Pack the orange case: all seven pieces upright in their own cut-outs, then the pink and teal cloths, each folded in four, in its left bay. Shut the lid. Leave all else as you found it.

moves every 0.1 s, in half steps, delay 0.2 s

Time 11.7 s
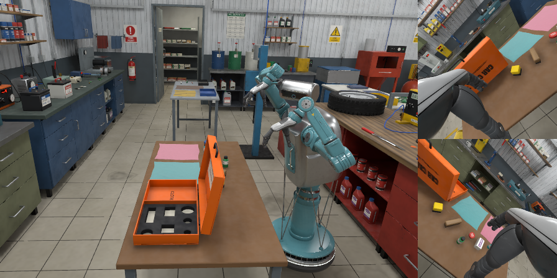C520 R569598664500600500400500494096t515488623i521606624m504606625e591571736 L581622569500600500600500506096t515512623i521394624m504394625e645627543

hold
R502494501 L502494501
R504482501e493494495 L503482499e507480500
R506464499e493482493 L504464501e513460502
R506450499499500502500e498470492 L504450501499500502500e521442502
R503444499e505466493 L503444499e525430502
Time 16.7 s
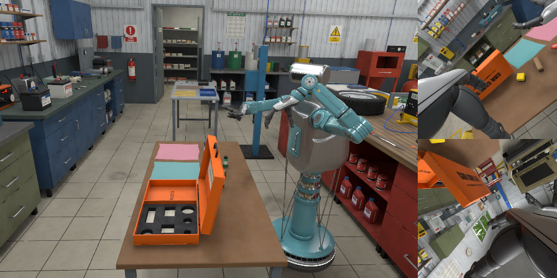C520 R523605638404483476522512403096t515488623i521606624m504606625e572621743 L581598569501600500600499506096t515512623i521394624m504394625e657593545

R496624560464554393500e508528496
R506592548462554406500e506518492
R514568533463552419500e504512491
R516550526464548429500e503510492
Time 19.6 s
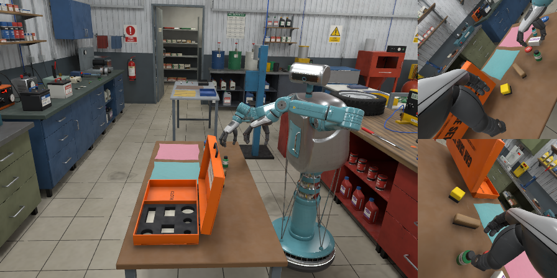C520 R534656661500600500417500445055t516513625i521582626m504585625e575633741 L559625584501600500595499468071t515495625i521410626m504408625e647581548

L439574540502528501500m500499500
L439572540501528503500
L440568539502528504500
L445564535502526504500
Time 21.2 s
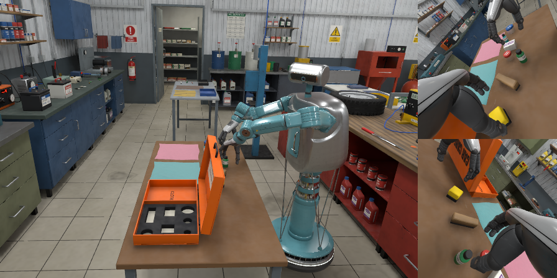C520 R531656663500600500416500446059t515510625i521584626m504584625e574633742 L529656604499600500572501430076t515499625i521408626m504407625e609586560

hold
hold
hold
hold
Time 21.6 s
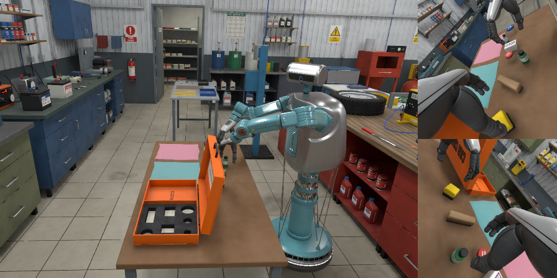C520 R530656665500600500415500447059t515510625i521584626m504584625e573633743 L527656605499600500571501430076t515499625i521408626m504407625e605586561

hold
R501512498t500501500i500499500m500498500 L492512494i500501500m500502500
R501528498t500504500i500496500m500495500 L481526489t500496500i500504500m500505500
R501548498 L469544481
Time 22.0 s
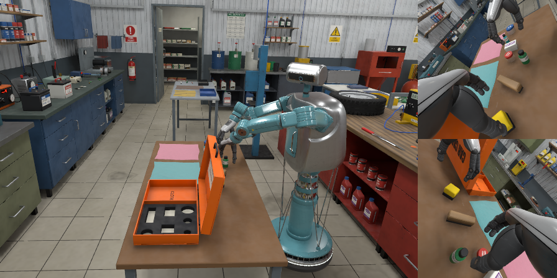C520 R530656665500600500415500447059t515510625i521584626m504584625e573633743 L527656605499600500571501430076t515499625i521408626m504407625e605586561

R502560497t500500499i500500499m500499500 L463556477i500504500
R502570497t501508499i500495499m500497499 L461568476t500498500i500501500
R502572497t500501500i500499500m500499500 L466574479t500488500i500507500m500504500e467544521
R501568498t500506500i500495500m500497500 L479574485500500500500t500499500i500501500m500501500e464524528
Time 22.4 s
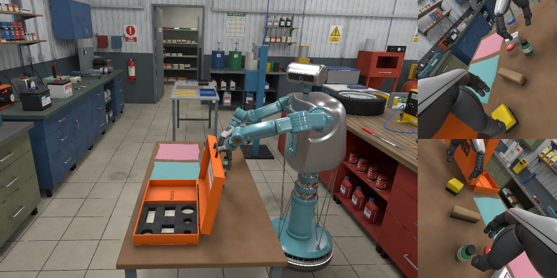C520 R530667664500600500415500447053t515512624i521581625m504580625e575638744 L520666601500600500571500429068t515495625i521412626m504412625e600592563

R502562501t500498500i500501500m500501500 L490568493t500491500i500506500m500504500e466508532
R501550503i500501500m500501500 L497554498t500504500i500497500m500498500e473498530
R500534500 L500540500499498502500e479496524
R500520500 L500520500
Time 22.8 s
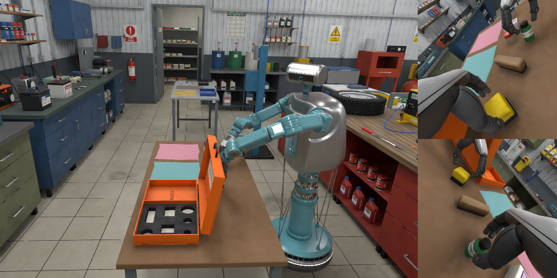C520 R530681664500600500415500447047t515516624i521578625m504579625e578645744 L516681599500600501571500429058t515489625i521416626m504415625e593598569

L500506500m500499500
hold
hold
Rt500503500i500497500m500497500 Lt500499500i500502500m500503500
Rt500505500i500495500m500495500 Lt500497500i500504500m500505500
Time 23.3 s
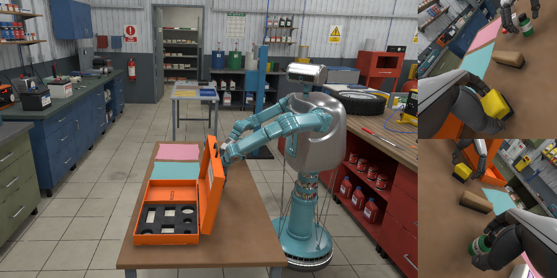C520 R530685664500600500415500447050t515514624i521579625m504579625e579647744 L516685599500600500571500430065t515493625i521413626m504413625e590598572

Lm500505500
Rt500504500i500495500m500495500 Lt500497500i500504500m500505500
Rt500504500i500496500m500495500 Lt500497500i500504500m500505500
Ri500496500m500495500 Lt500497500i500505500m500505500
Rt500503500i500496500m500495500 Lt500497500i500505500m500505500
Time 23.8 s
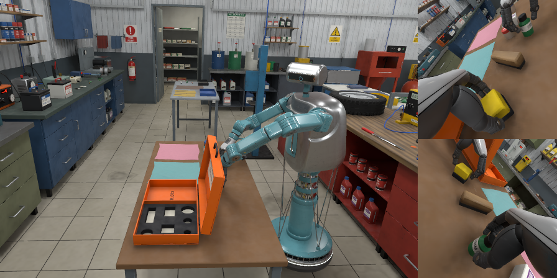C520 R530684664500600500415500447041t515519624i521574625m504574625e579647744 L516685599500600500571500430058t515490625i521417626m504418625e590598572

Rt500503500i500496500m500495500 Lt500496500i500505500m500505500
Rt500504500i500496500m500495500 Li500505500m500505500
Ri500496500m500495500 Lt500496500i500506500m500502500
Rt500499500i500498500m500501500 Lt500500499i500501500
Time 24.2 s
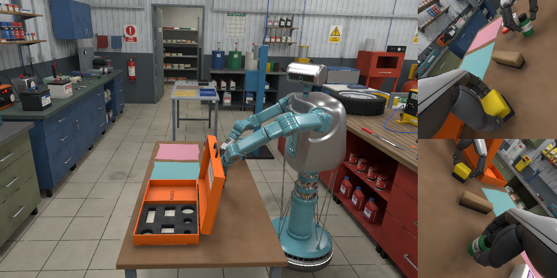C520 R530684664500600500415500447031t516522624i521569625m504568625e579647744 L516685599500600500571500430048t516487625i521423626m504424626e590598572

Rt500508499i500496499m500498499 Lt500491499i500505499m500503499
Rt501517496i500491497m500495498 Lt501481497i500511498m500506498
Rt502524493i499486496m500492497 Lt501474495i500515496m500508497
R500496500t501516496i499491497m500494498 L500498500m500508498
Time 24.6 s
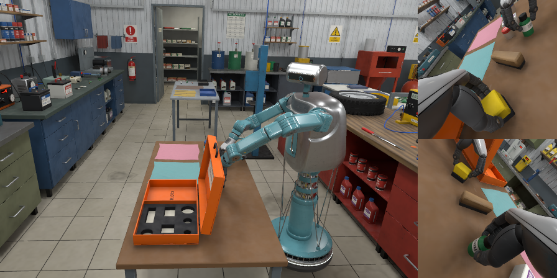C520 R530684664500600500415500447030t516522624i521567625m504567625e579647744 L516685599500600500571500430047t516487624i521425626m504425626e590598572

R500482500i499490497m500493498 L500482500t501475495i499516496m500510498
R500460500i500489497 L500460500t502475495e511480491
R500432500 L500430500e521470483
R499412504 L502410501500498500500e527458482
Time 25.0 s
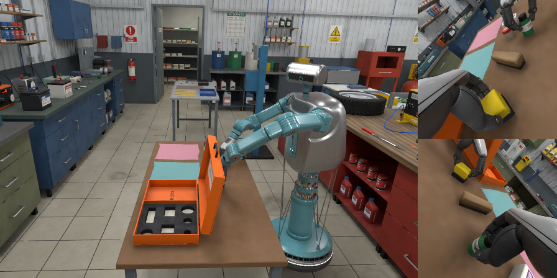C520 R530682664500600500415500447027t516525624i521567625m504566625e578645744 L516683599500600500571500430044t515485624i521426625m504426625e591596571

R503406524500508500500 L514404515500490500500e536444483
R506420548501518498500 L532414531499482497500e539436485
R509448572501528498500t501517495 L546442550498472499500e536428498
R509478586500534500500t501519495i499488497m501492497 L552472559500466500500e523420520
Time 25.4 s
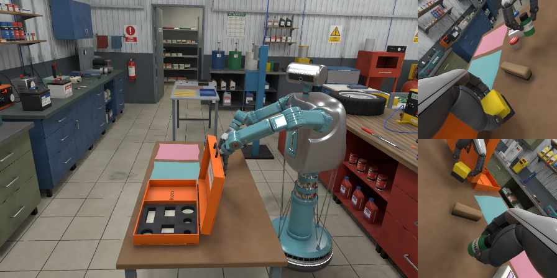C520 R530667666500600500414500449027t516525624i521567625m504566625e575640745 L517667600500600500573501432044t515485624i521426625m504426625e596588568

R508496573500528500500t501522494i499486496m501491497 L544492552503472499500e510426536
R506500552503520499500i499485496 L531496536501480498500e500436546
R503500538503516499500 L525498524501484498500e498448545
R504498537500514500500t501516496i499490498m500493498 L524496521501484498500e500460536
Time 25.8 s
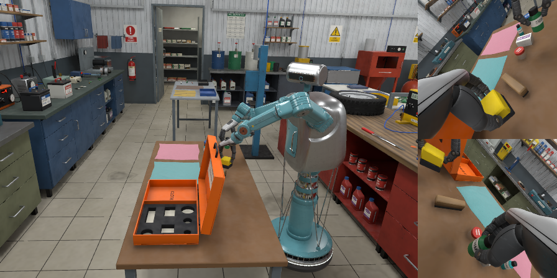C520 R533659683500600499405499469026t515525624i521566625m504566625e577638756 L528659612499600500586500450044t515485624i521426625m504426625e601569573

R505498539500514500500 L525496527499484497500e504476519
R505498547501518498500 L529496532499482497500e507488505
R506498555501522498500i500490497 L532498534500480500500e511508481
R507496561500524500500 L533494537502478501500e511524466
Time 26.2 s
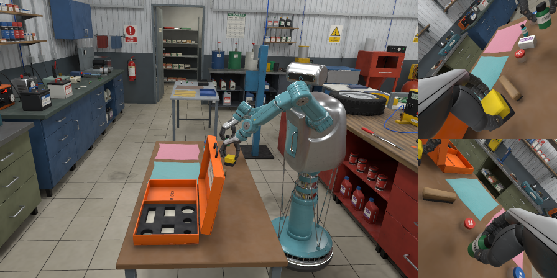C520 R533659690500600500402499478027t515525624i521567626m504566626e578639760 L532658616500600500591500458044t515485624i521426625m504426625e602563578

R509498572500526500500 L530494535502478501500e505530467
R510498584501532498500 L526494530500482500500e501530474
R511496594501536498500 L515496520500488500500e498516489
R510496596502538501500t501518495i499489496
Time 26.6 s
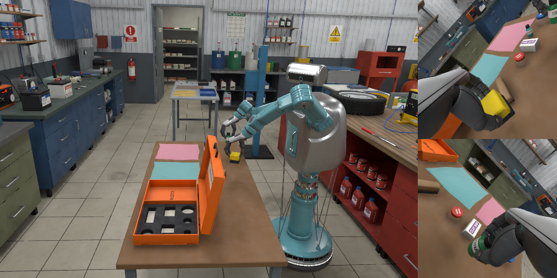C520 R535659703500600500400500495027t515525624i521566625m504566626e582640768 L539657623500600500596500473044t515485624i521426625m504426625e604567573

R510496596502538501500t502520494i499487496m500492497e528476565 L502500501
R511496597501536498500t502523493i499486495m501491496e528452572
R511494597501536498500e532454570
R511496597500538500500e537472556
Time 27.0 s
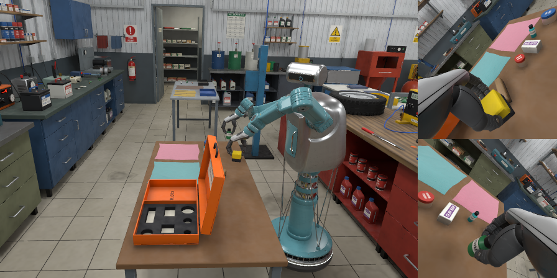C520 R537658723499600500403499522027t515525624i521566625m504566626e588638780 L541656626500600500598500478044t515485624i521426625m504426625e603569572

R511496594500536500500t502519495i500489497m500493497e539484546
R510496589501534498500t501516496i500491498m500494498e538486540
R508496573501528498500e532486531 L500500500499500502500
R506498555500522500500
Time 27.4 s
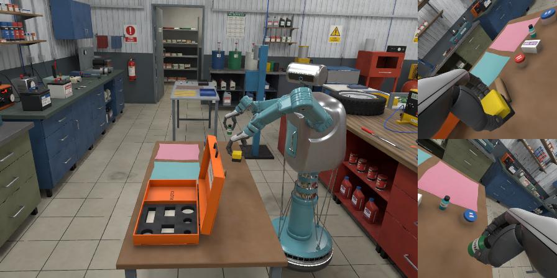C520 R540657744500600500412500547026t515525624i521566625m504566625e596631793 L541657626500600500597500478044t515485624i521426625m504426625e604569572

R503500531500512500500i499490497
hold
R499498502 L500500500
R500498500
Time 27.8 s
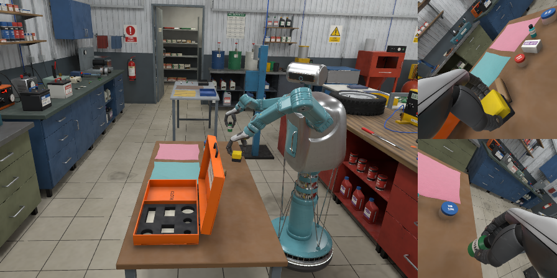C520 R541657756500600500421500561027t516525624i521567625m504566625e601629799 L541657626500600500597500478044t515485624i521426625m504426625e603569572

hold
R499500494 L502500501500498500500
R494500481500498500500 L505500503500492500500e498508496
R487500462500494500500e470494480 L510502507500484500500e495514494
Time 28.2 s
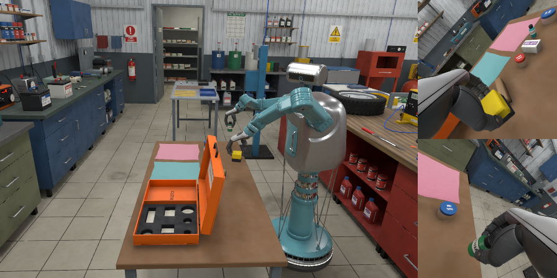C520 R541657756500600500421500561027t515525624i521566625m504566625e601629799 L541657626500600500598500478044t515485624i521426625m504426625e603569572

R478500437500490500500e454480468 L517500511500476500500e491518496
R470500419500486500500e443478456 L520500516500468500500e486520500
R468498408500484500500e439480447 L522498517500464500500e478520507
R468500405500484500500t502519495i499488497m500492497e442488436 L522500517500464500500e475518512
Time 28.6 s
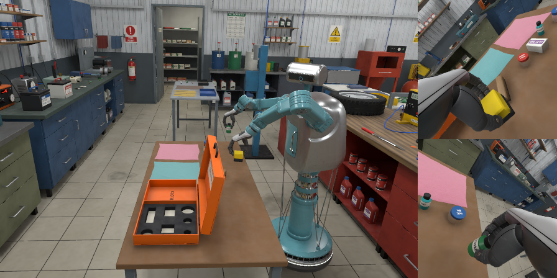C520 R538657746500600500418500557027t515525624i521566625m504566625e595627795 L544657628500600500600500492044t515485624i521426625m504426625e602571571

R467498403499484502500t502522494i499487496e446498430 L525500517500464500500e472512520
R467500403499484502500t502523493i499486496m500491497e451502426 L525502517500462500500e471506529
R465500401500484500500e457500425 L524502519500462500500e469508532
R465500401500484500500 L524500519500464500500e469510532
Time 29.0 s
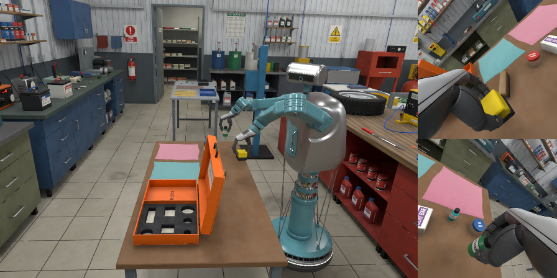C520 R530657723500600500411500545026t516525624i520567625m504566625e580625777 L550657632499600500597501522044t515485624i521426625m504426625e596575575

R467500403499482502500 L524500519500464500500e468514534
R467498403499482502500 L520500516501468498500e470530523
R467498403497484501500 L515500513501476498500e476542508
R467500403499484502500 L511502505498484499500e482538502
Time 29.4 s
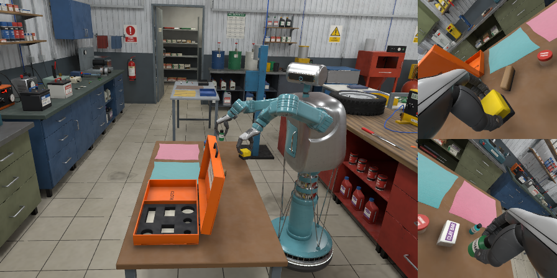C520 R523657705500600500407500535026t516525624i520567625m503566625e574624765 L554657635499600500590501544044t515485624i521426625m504426625e591577580

R468500408499484502500 L506502502498492499500e490522500
R470500419499486502500
R477498438499490502500
R487500459499492502500
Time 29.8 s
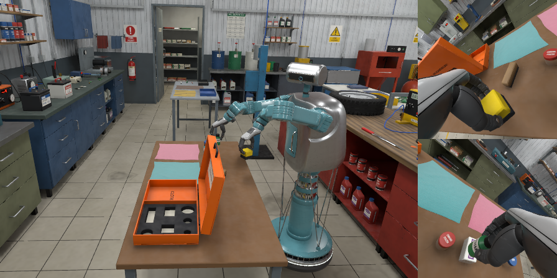C520 R516657685501600500403501525026t516525624i520567625m503566625e570622747 L556657636500600500585500553044t515485624i521426625m504426625e587584581

R494500481t501522494
Rt500515496i500490497m501493497
hold
hold
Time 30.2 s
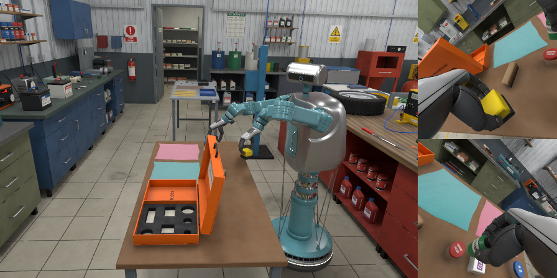C520 R514657678500600500402500520026t516525624i520567625m503566625e569621738 L556657636500600500585500553044t515485624i521426625m504426625e587584581

Rt500516496m501494498
B500498501
B500493504
L499498502 B499486507
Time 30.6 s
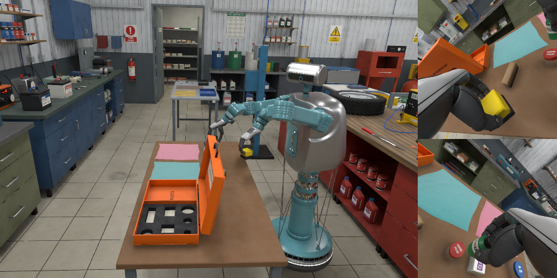C520 R514657678500600500402500520027t515524624i521566625m504566625e569621739 L556657636500600500585500553044t515485624i521426625m504426625e587584581

B499479510
B499472513
B499466516
B498461518
